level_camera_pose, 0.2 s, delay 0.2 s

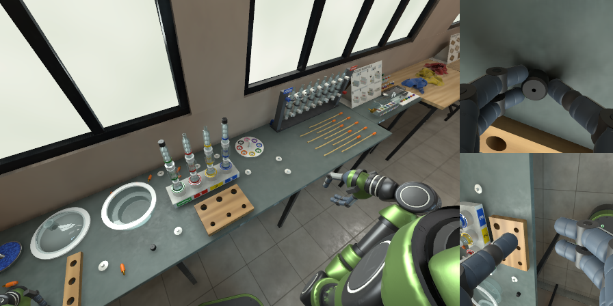R 359 583 350, -23 92 33, 52 40 -75, 34, tips 0 -26 145, 12 25 147, -12 25 146. L -694 910 47, 8 99 -10, -65 13 75, 18, tips 0 19 146, 12 -16 147, -12 -18 147. Base. Camera 1692, 0 74 67, 100 0 0
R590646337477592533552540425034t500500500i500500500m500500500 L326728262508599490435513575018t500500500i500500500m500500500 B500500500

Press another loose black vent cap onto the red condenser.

L326728262509599490435513575001t500468482i500526487m500524489
